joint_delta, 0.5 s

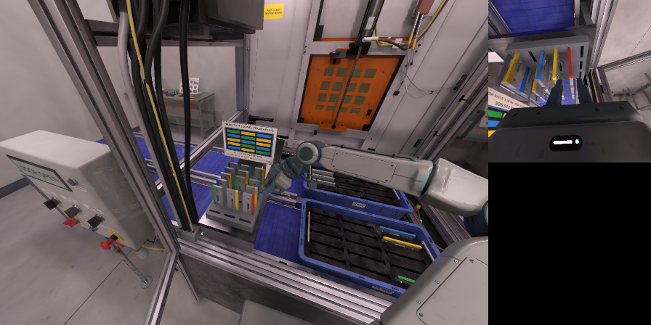R joints 51 49 98 113 -32 52 -33, 464 216 1171, 3 54 -84, -100 6 0, 27. Torso joints 586. Base. Head 16 35. Camera 8 174 1615, 78 23 -58, 28 -96 0

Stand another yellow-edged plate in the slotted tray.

R316501403467468361578500 T501 B500500500 E500500
